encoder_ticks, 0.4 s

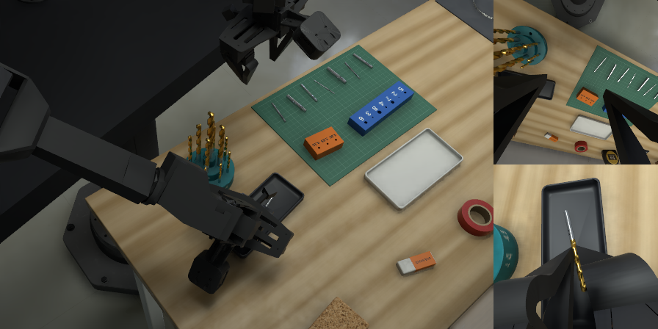R joints 32 41 81 40 49 90, 469 -95 816, -5 55 -84, 99 12 1, 4. L joints 58 37 49 -3 95 56, 352 34 982, 4 4 -100, 3 100 4, 66. Camera 659 -449 1566, -30 47 -83, 77 63 8
2414,2516,2972,2509,2607,3073,4,2702,2469,2604,2010,3129,2681,66

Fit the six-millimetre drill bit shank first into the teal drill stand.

2426,2453,2988,2405,2616,3131,0,2702,2468,2604,2010,3129,2681,66
